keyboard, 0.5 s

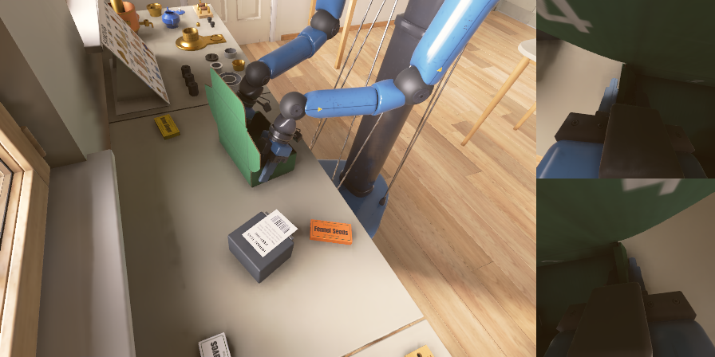R -102 686 774, -42 87 -24, -50 0 86, 14. L 11 673 584, -36 88 -32, -51 11 86, 29. Base. Camera 710, 4 76 64, 100 -5 0

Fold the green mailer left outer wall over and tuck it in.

R> x2 L> d1 s2 i1 x19
